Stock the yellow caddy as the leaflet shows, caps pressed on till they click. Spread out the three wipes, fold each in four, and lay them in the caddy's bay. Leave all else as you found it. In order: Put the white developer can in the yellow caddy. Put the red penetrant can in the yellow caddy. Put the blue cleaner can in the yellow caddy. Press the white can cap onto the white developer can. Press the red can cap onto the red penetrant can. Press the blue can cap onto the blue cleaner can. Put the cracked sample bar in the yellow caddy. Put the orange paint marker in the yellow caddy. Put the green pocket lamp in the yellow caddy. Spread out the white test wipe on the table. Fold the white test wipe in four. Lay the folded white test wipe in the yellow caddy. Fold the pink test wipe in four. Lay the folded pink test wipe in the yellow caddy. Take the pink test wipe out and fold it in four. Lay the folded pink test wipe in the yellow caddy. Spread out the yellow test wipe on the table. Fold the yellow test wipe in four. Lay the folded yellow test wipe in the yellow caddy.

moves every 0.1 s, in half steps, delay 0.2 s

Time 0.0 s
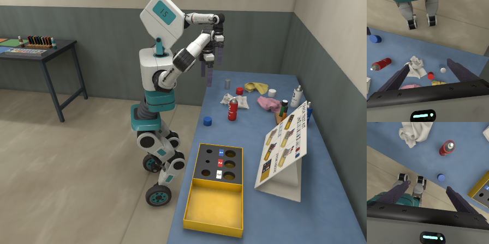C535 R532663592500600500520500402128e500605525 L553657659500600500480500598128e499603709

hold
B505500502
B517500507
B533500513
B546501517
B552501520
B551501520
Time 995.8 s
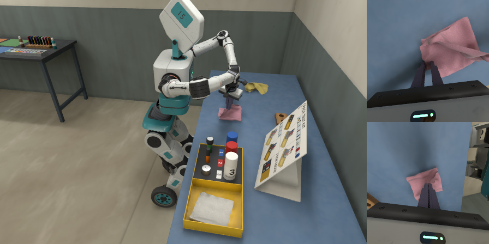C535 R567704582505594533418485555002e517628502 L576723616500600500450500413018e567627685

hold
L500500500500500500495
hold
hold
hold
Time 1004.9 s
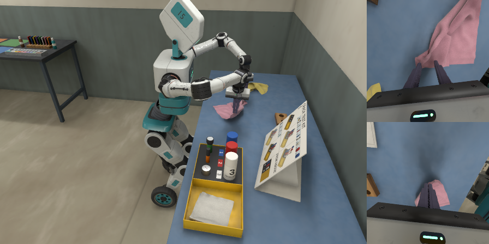C535 R575704571504597524403498525002e519631502 L595712628499600494406496466042e567633701

L490468506
L485468505
L475474499502496501500
L464484495503494499500
L455494490503494499500
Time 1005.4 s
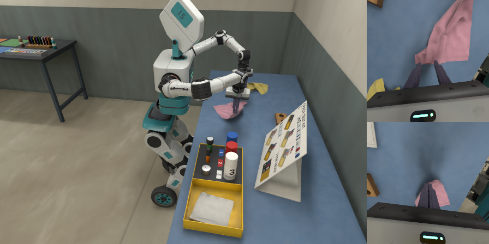C535 R575704571504597524403498525002e519631502 L592704629499600494406497465042e565629703

L447500488504492500500
L442502485504492500500e493476484
L437502484504492500500
L439504485504490500500
L444506486504490500500
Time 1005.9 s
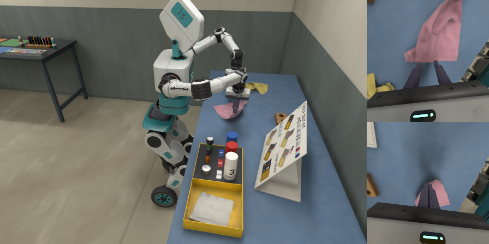C535 R575704571504597524403498525002e519631502 L578703626500600497409499459042e563624700

L448510486502492501500
L451514485502492501500
L455520485502492501500
L457524486500492500500
L461522487499492502500
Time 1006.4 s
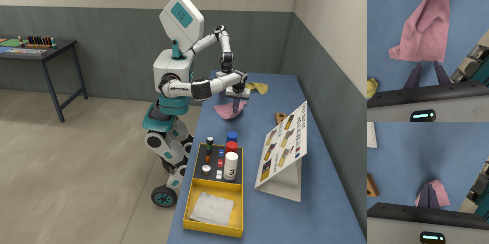C535 R575704571504597524403498525002e519631502 L563706622500600500413500451042e563621694

L469518489499494502500
L479514492500496500500
L488508497500498500500
L494502499
hold
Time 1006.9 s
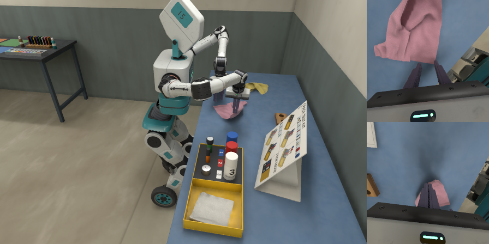C535 R575704571504597524403498525002e519631502 L555711619500600500416500446042e563621690

hold
L499504497500504500500
L499510497500508500500
L497516498500514500500
L495520497500520500500
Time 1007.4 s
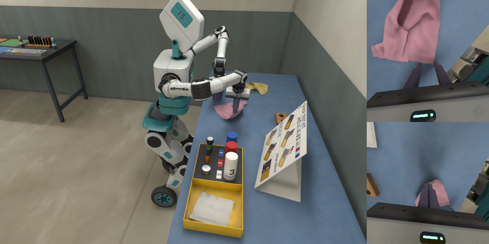C535 R575704571504597524403498525002e519631502 L554712619500600500414500448042e564621690

L493524496500526500500
L493526496500528500500
L493524496500524500500e506508490
L493520496500520500500
L497512498500514500500
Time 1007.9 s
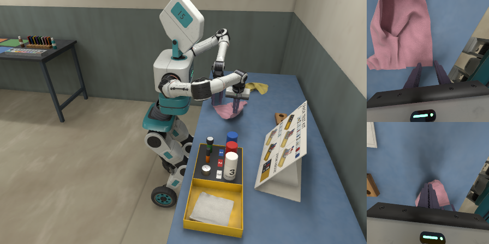C535 R575703571504597524403498525002e519631502 L553718618500600500405500469042e566625687

L498508499500508500500
hold
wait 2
L500502500
L500506500
L500508500
